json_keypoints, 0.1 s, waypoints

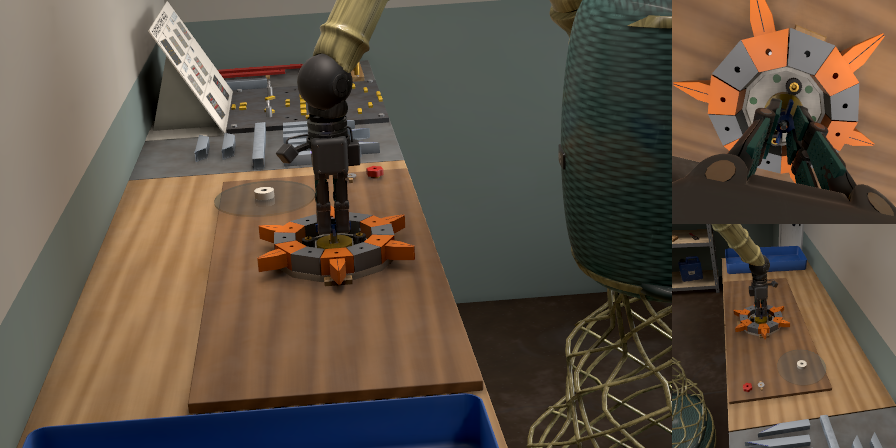R 587 120 83, 1 1 -100, 14 -99 -1, 19. Camera 440 1735 704, 8 -93 -36, -100 -6 -6
{"arm": {"points": [586.4, 119.3, 203.4, 584.6, 139.3, 83.5, 590.0, 101.1, 83.3]}}

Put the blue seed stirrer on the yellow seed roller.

{"arm": {"points": [586.9, 119.3, 195.8, 585.5, 129.9, 75.8, 588.1, 110.1, 75.7]}}
